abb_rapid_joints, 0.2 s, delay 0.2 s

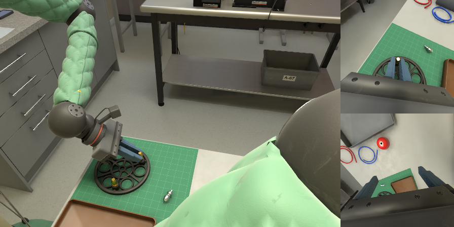R joints 58 1 -46 77 44 -116 52, 858 123 1122, 0 0 -100, 0 -100 0, 110. L joints 1 60 -44 133 -6 -83 88, 525 363 892, 64 32 -70, 43 -90 -2, 12. Torso joints 855. Camera 800 24 1435, -32 66 -68, 91 41 -3
T_ROB_R: MoveAbsJ [58.1,1.0,-46.5,77.0,43.7,-116.1,51.6], vmax, fine, tool0;
T_ROB_R: g_MoveTo 110.0;
T_ROB_L: MoveAbsJ [1.0,60.3,-43.8,133.3,-6.2,-82.6,88.1], vmax, fine, tool0;
T_ROB_L: g_MoveTo 12.2;
Set_torso [854.9];

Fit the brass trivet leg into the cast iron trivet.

T_ROB_R: MoveAbsJ [58.1,1.0,-46.5,77.0,43.7,-116.1,51.5], vmax, fine, tool0;
T_ROB_L: MoveAbsJ [0.8,60.1,-43.9,132.6,-6.5,-81.9,88.2], vmax, fine, tool0;
T_ROB_L: g_MoveTo 0.0;
